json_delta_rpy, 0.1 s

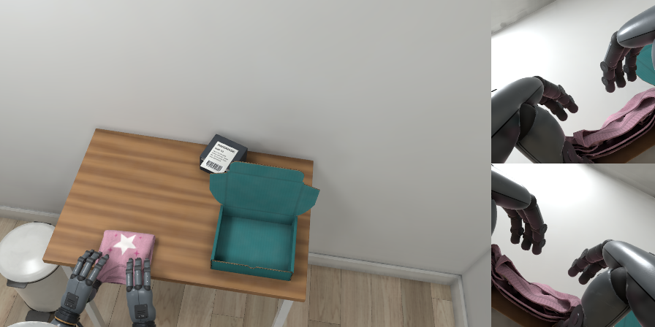R 469 90 30, 90 36 -26, 24 9 97, 66, tips 17 6 124, 27 88 125, 6 88 124, -16 88 121. L 457 186 31, 96 -13 -26, -26 3 -97, 66, tips 17 -6 124, 27 -88 125, 6 -88 125, -16 -88 121. Base. Camera -11 -246 1323, 58 9 -81, 25 -97 8

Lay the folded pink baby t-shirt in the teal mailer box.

{"right": {"position": {"x": -1.5, "y": -1.0, "z": -3.0}, "grip": 0.62, "thumb": {"thumb_x": -0.1, "thumb_y": 5.5, "thumb_z": 0.0}, "index": {"index_x": -0.2, "index_y": -4.6, "index_z": 0.0}, "middle": {"middle_x": 0.0, "middle_y": -6.7, "middle_z": 0.0}, "ring": {"ring_x": -0.2, "ring_y": -5.2, "ring_z": 0.0}}, "left": {"position": {"x": -0.8, "y": -0.4, "z": -3.0}, "grip": 0.63, "thumb": {"thumb_x": 0.0, "thumb_y": -3.8, "thumb_z": 0.0}, "index": {"index_x": -0.9, "index_y": 6.4, "index_z": 0.0}, "middle": {"middle_x": 0.0, "middle_y": 6.5, "middle_z": 0.0}, "ring": {"ring_x": 0.1, "ring_y": 4.8, "ring_z": 0.0}}}
